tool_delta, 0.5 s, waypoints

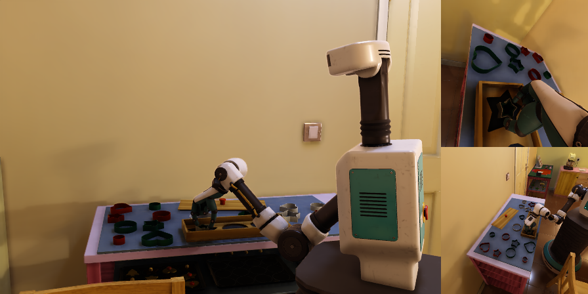R -54 488 1389, 0 100 -1, -91 0 42, 24, tips 17 20 125, 16 74 126, 7 44 67, -10 42 60, -22 40 54. Base. Camera 532, 0 16 99, 100 0 0

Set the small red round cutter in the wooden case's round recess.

R514541451500500501509t498495500i500507500m499500507r500499506l501498504 B500500500
